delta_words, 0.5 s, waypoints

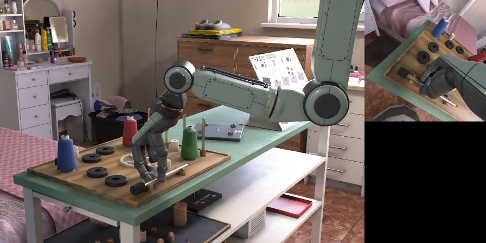R -65 429 1126, 21 95 -22, -78 29 55, 11, tips 20 40 149, 31 70 150, 8 69 150, -13 48 80. Base. Camera 464, 0 25 97, 100 -1 0

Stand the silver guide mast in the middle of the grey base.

R right 0 close 11t501513496i499493499m500492497r500500497 B500500500
